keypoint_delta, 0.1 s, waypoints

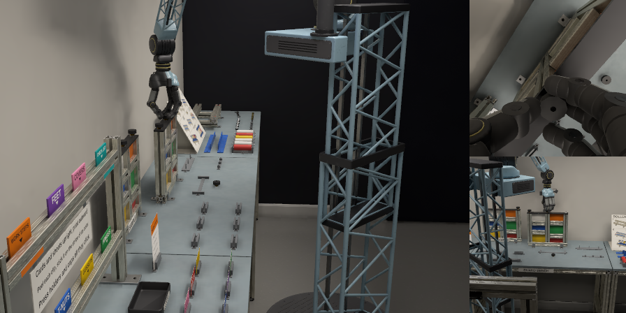R -282 514 2344, 1 100 0, 86 0 51, 25, tips 0 -19 175, 30 5 173, 0 29 180, -30 6 173. Base. Camera 1621, 0 28 96, 100 -1 0

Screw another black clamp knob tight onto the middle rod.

R501501502503499502495499496t500500500i500500500m500501500r500500499 B501500500
